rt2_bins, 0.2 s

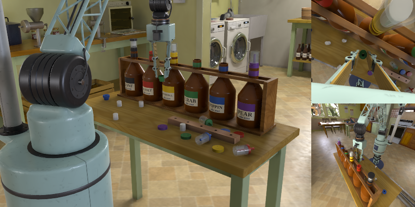R 793 327 207, 1 1 -100, 33 -94 0, 32. Camera -404 -779 586, 68 66 -32, 69 -73 -3

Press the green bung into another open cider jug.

0 138 109 159 128 128 119 255
